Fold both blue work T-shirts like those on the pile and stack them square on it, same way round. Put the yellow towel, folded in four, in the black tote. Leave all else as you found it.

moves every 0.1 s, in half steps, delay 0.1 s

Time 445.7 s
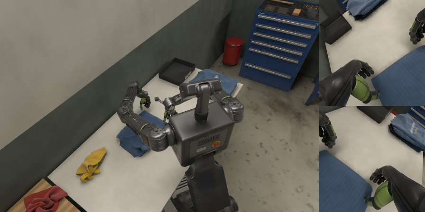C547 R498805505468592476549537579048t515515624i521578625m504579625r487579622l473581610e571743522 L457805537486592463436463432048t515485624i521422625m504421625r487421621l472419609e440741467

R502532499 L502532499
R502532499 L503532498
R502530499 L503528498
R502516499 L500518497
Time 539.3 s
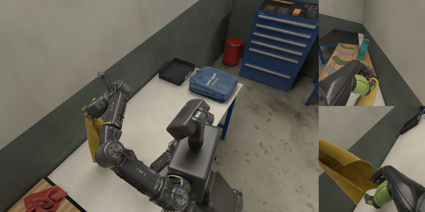C547 R425776418401509512513500599041t515519624i521575625m504575625r487576622l472578609e514794441 L405685428435564540553500585000t516457622i521443625m504445624r487447621l472445609e448670357

hold
hold
R504496499
hold
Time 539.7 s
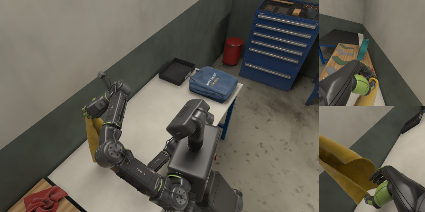C547 R422777419401509512512500599041t515519624i521575625m504575625r487576622l472578609e511793443 L405685428435564540553500585000t516457622i521443625m504445624r487447621l472445609e448670357

hold
hold
hold
hold
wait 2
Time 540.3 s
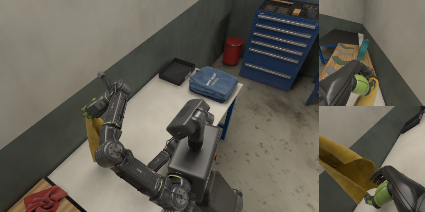C547 R423776419401509512512500599041t515519624i521575625m504575625r487576622l472578609e512793443 L405685428435564540553500585000t516457622i521443625m504445624r487447621l472445609e448670357

hold
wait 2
R487498500e480490507
R474500499e465480513
R469500498e461474514
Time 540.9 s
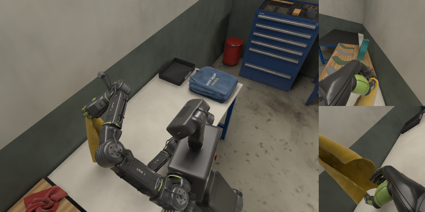C547 R422777419401509512512500599041t515519624i521575625m504575625r487576622l472578609e510792443 L406685428435564540553500585000t516457622i521443625m504445624r487447621l472445609e449670357

R470500500e462474513
R470498500e464474512
R472500499500498500500e464474509
R472500499e464472509
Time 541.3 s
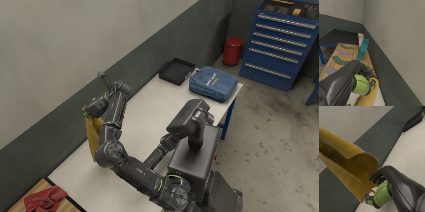C547 R414777419401509512512500599041t515519624i521575625m504575625r487576622l472578609e502787446 L405685428435564540553500585000t516457622i521443625m504445624r487447621l472445609e448670357

R473500500e468474507
R483498500e480482503
hold
hold
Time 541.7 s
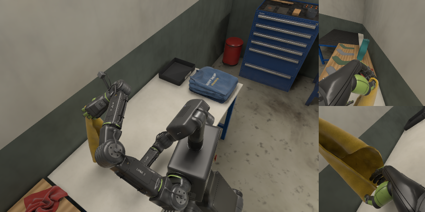C547 R409777418401509512512500599041t515519624i521575625m504575625r487576622l472578609e496782447 L405685428435564540553500585000t516457622i521443625m504445624r487447621l472445609e449670357

hold
Rt500504500i500495500m500495500r500495500l501496500
hold
Rr500495500l500496500
Ri500499500m501500500l500497500
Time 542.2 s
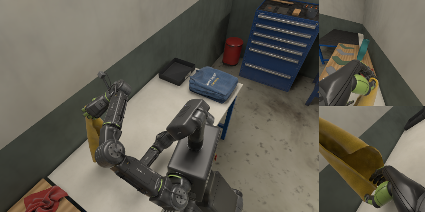C547 R409777418401509512512500599035t515521624i521572625m504572625r487572622l473576609e496782447 L406685428435564540553500585000t516457622i521443625m504445624r487447621l472445609e449670357

Rt500506499i499497500m500499500r500495500l500494500
Rt500501500i500499500r500495500l500494500
Rt500507499i500496499m500497499l500495500
Rt500498501i500501500m500500501r500503500l500503500
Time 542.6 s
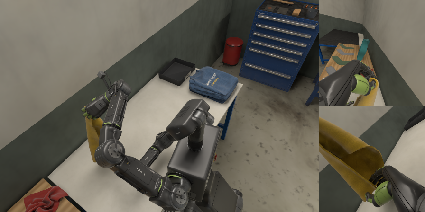C547 R409777418401509512512500599029t515525624i521569625m504570625r487567622l472570609e496782447 L405685428435564540553500585000t516457622i521443625m504445624r487447621l472445609e449670357

Rt500502500i500496500m500496500r500499500l500499500
Rt500502501
Rm500496500
Rt500504500i500499500m500499500r500496500l500496500
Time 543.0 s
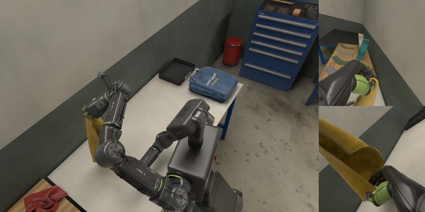C547 R409777418401509512512500599024t515527624i521566625m504567625r487566622l472569609e496782447 L405685428435564540553500585000t516457622i521443625m504445624r487447621l472445609e449670357

Rt499500500i500501500r500499500l500498500
Rt499500500i500500501m500499500r500501500l500500499
Rt500504500i500496500m500495500r500497500l500496500
Rr500496500
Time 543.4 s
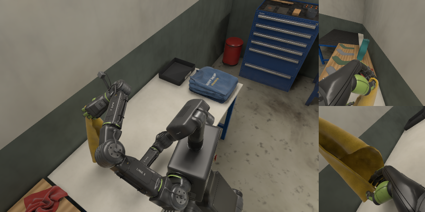C547 R409777418401509512512500599021t515529624i521566626m504565625r487565622l472566609e496782447 L405685428435564540553500585000t516457622i521443625m504445624r487447621l472445609e449670357

Rt500501500i500498500m500499500r500494500l500495500
Rt500505498i500496499m500499499r500495500l500495500
Rt500501500i500498500m500498500r500499500l501500500
Rt500505499i500497499m500498500r500497500l500498500
